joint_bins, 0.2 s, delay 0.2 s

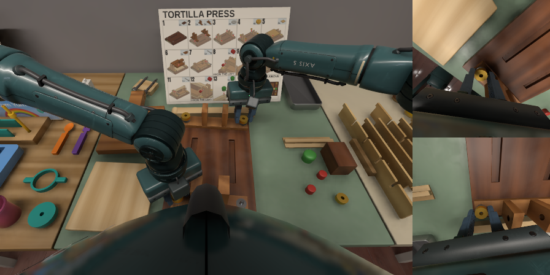R joints 86 23 -99 75 -91 79 -135, 537 -113 67, 0 0 -100, -12 99 0, 30. L joints 97 25 -114 128 82 -69 135, 293 66 69, -1 -1 -100, 53 -85 0, 29. Torso joints 383. Base. Head 0 51. Camera 106 0 505, 63 0 -78, 0 -100 0

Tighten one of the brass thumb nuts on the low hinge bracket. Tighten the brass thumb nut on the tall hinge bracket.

129 128 130 129 129 131 220 0 137 126 125 130 133 132 38 0 122 128 128 128 128 128
